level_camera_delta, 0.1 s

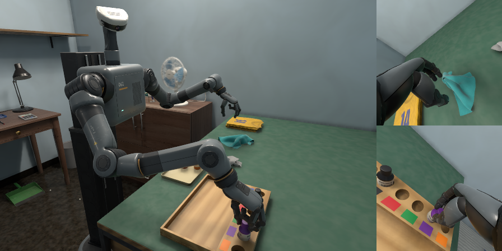R 163 462 499, 0 100 0, 91 0 -42, 14, tips 17 30 124, 25 58 124, 6 64 125, -14 43 57. L 246 367 1256, 0 100 0, -94 0 34, 50, tips 17 -13 123, 27 -80 125, 6 -80 124, -13 -40 66. Base. Camera 536, 0 33 95, 100 0 0

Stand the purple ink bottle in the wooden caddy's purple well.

R500498499500500500504t500498500i500503500m500502500r500500500 L500500500500500500501t500500500i500500500m500500500r500500500 B500500500
